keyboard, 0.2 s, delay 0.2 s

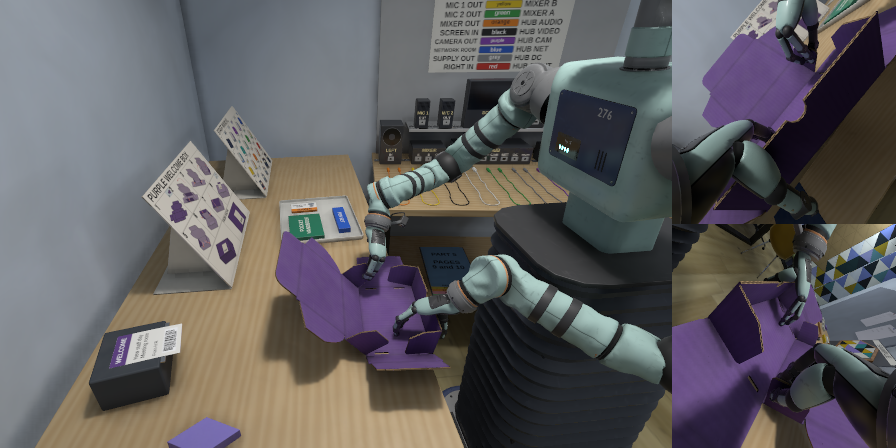R 68 547 734, -33 94 -5, 3 -5 -100, 0, tips 12 33 104, 18 42 105, 4 43 104. L 169 582 579, -13 99 1, 99 13 -9, 81, tips 14 5 104, 18 -89 104, 3 -90 105. Base. Camera 590, -1 48 88, 100 2 0

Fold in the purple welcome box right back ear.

R> d6 f6 i1 j9 L> x1
